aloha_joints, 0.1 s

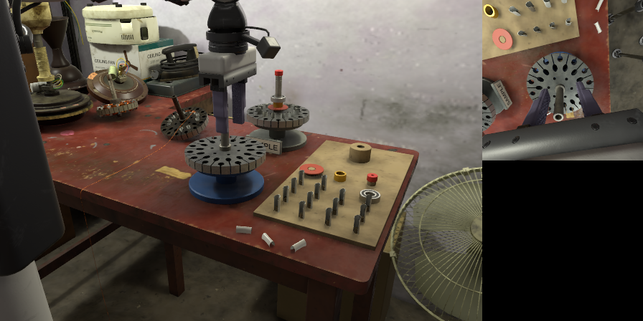R joints -47 99 87 123 81 87 26, 628 -105 138, 0 -1 -100, -98 21 0, 46. Torso joints 591. Base. Camera 9 -319 354, 87 28 -41, 30 -95 -1
[-0.825, 1.732, 1.516, 2.150, 1.407, 1.522, 0.452, 0.42, 0.591, 0.000, 0.000, 0.000]

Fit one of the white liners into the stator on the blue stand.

[-0.730, 1.729, 1.545, 2.188, 1.427, 1.494, 0.325, 0.20, 0.590, 0.000, 0.000, 0.000]
